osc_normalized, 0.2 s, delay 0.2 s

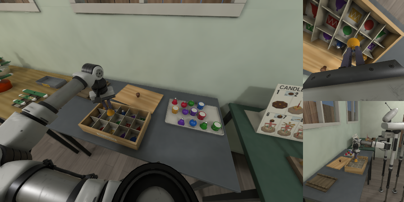R 629 289 145, -1 0 -100, -52 86 1, 12. Base. Camera 251 6 583, 71 5 -70, 8 -100 0

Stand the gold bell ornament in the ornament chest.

[-0.004, 0.025, -0.027, 0.000, 0.000, 0.000, 0.82, 0.000, 0.000, 0.000]
